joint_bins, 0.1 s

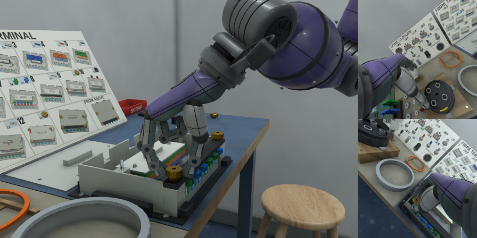R joints 30 18 -62 119 -5 -86 49, 334 37 70, 0 0 -100, 96 27 0, 22, tips 14 28 125, 24 64 125, 6 65 125, -10 41 57. L joints 64 91 -57 125 62 -55 43, 411 353 255, 0 0 -100, -100 0 0, 96, tips 15 12 123, 21 -106 124, 4 -106 125, -13 -107 122. Torso joints 510. Base. Camera 156 400 245, 41 -88 -25, -91 -42 -1

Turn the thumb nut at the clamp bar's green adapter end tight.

142 140 123 124 164 152 91 72 128 128 128 128 128 128 128 128 128 128 128 130 128 128 128 128 128 128 128 255 128 128 128 128 128 128 128 128 128 128 128 128 128 128 128 128
